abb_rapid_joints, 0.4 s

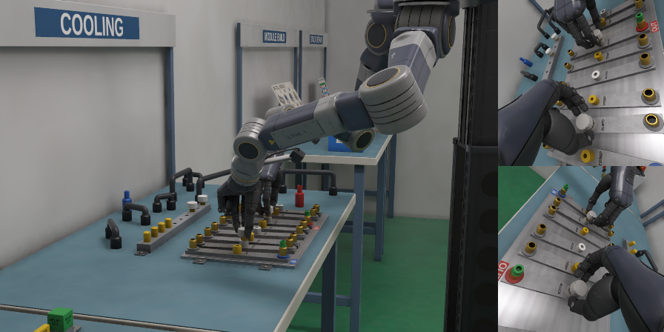R joints 49 26 -88 98 41 -64 -26, 394 -5 52, 0 -1 -100, 39 92 -1, 31, tips 15 24 124, 23 69 125, 6 70 125, -10 41 64, -22 39 58. L joints 64 66 -110 87 97 -46 -58, 444 197 55, 0 1 -100, -32 95 1, 31, tips 15 -24 124, 24 -70 125, 6 -70 125, -10 -40 63, -21 -39 58. Torso joints 671. Base. Camera 379 1584 440, 4 -98 -18, -100 -4 0
T_ROB_R: MoveAbsJ [48.6,26.2,-88.1,97.9,41.4,-64.3,-26.2], vmax, fine, tool0;
T_ROB_R: g_MoveTo 31.1;
T_ROB_R: Set_thumb [15.0,23.7,124.1];
T_ROB_R: Set_index [23.4,69.4,125.3];
T_ROB_R: Set_middle [6.4,70.0,125.3];
T_ROB_R: Set_ring [-9.5,40.5,64.1];
T_ROB_R: Set_little [-21.5,38.9,58.4];
T_ROB_L: MoveAbsJ [64.4,65.9,-109.7,86.8,97.4,-45.8,-58.0], vmax, fine, tool0;
T_ROB_L: g_MoveTo 30.7;
T_ROB_L: Set_thumb [15.4,-24.1,124.0];
T_ROB_L: Set_index [24.0,-69.6,125.4];
T_ROB_L: Set_middle [6.2,-70.1,125.0];
T_ROB_L: Set_ring [-9.9,-39.9,63.1];
T_ROB_L: Set_little [-21.4,-38.9,58.1];
Set_torso [670.9];
Set_base [0.0,0.0,0.0];

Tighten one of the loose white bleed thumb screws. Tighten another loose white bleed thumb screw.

T_ROB_R: MoveAbsJ [35.8,40.3,-82.6,85.2,70.6,-70.1,-58.7], vmax, fine, tool0;
T_ROB_R: Set_thumb [14.3,23.3,124.1];
T_ROB_R: Set_index [23.4,69.5,125.2];
T_ROB_R: Set_middle [6.4,70.2,125.3];
T_ROB_R: Set_ring [-9.5,40.6,65.2];
T_ROB_R: Set_little [-21.4,38.9,59.5];
T_ROB_L: MoveAbsJ [72.7,61.2,-114.0,100.0,56.3,-37.3,-0.7], vmax, fine, tool0;
T_ROB_L: g_MoveTo 31.0;
T_ROB_L: Set_thumb [14.9,-24.2,124.0];
T_ROB_L: Set_index [23.8,-69.3,125.1];
T_ROB_L: Set_ring [-9.8,-39.9,66.0];
T_ROB_L: Set_little [-21.5,-38.8,59.8];
Set_torso [669.4];
Set_base [0.1,0.0,0.0];
